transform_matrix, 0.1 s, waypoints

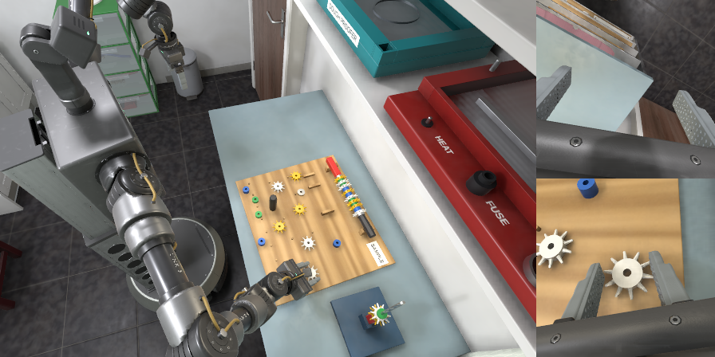R 420 -577 31, 77 -1 -64, -2 -100 0, 49. L 350 189 334, 0 0 -100, 0 100 0, 110. Base. Camera 144 -731 1017, 30 46 -83, 84 -54 1
right matrix: 0.640 -0.020 0.768 0.420 -0.014 -1.000 -0.014 -0.577 0.768 -0.002 -0.640 0.031; gripper: 0.049
left matrix: -1.000 -0.001 -0.001 0.350 -0.001 1.000 0.000 0.189 0.001 0.000 -1.000 0.334; gripper: 0.110
base: 0.000 0.000 0.000

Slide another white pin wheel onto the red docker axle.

right matrix: 0.637 -0.016 0.771 0.420 -0.010 -1.000 -0.012 -0.576 0.771 0.000 -0.637 0.028
base: 0.000 0.000 -0.001
